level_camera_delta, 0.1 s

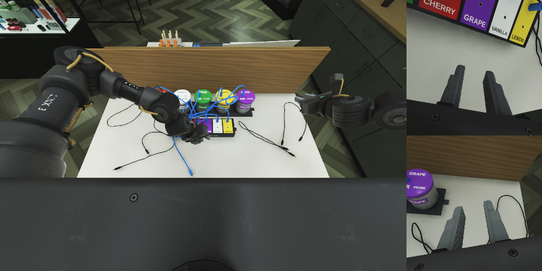R 419 438 403, 0 60 80, 95 -25 19, 28. L 7 598 291, 46 87 17, 88 -48 6, 28. Base. Head 0 63. Camera 706, 0 89 46, 100 0 0

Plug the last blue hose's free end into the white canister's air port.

R500500500 L476509468468487512500 B500500500
